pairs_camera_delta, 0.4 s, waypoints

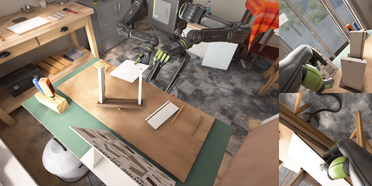R -26 -211 1121, -64 57 -52, -1 67 74, 0, tips 16 40 123, 21 53 125, 2 50 124, -13 47 120, -27 47 109. L 100 -153 799, -47 74 49, 76 5 65, 22, tips 15 -21 125, 15 -73 125, 6 -43 74, -10 -40 66, -22 -39 60. Base. Camera 1594, 1 -67 -74

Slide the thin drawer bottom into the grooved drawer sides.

R: position x=+0 y=-16 z=-18 rotation rx=-0.3 ry=-0.1 rz=+0.2 thumb thumb_x=+5 thumb_y=+41 thumb_z=-26 index index_x=-2 index_y=-26 index_z=-14 middle middle_x=+3 middle_y=-9 middle_z=-5 ring ring_x=+1 ring_y=-3 ring_z=-2 little little_x=+0 little_y=+0 little_z=+0 | L: position x=+0 y=+0 z=+0 grip=+1 thumb thumb_x=+0 thumb_y=+1 thumb_z=+0 index index_x=+0 index_y=+0 index_z=+0 middle middle_x=+0 middle_y=+0 middle_z=+0 ring ring_x=+0 ring_y=+0 ring_z=+0 little little_x=+0 little_y=+0 little_z=+0 | base forward=+0 left=+0 turn_left=+0.0
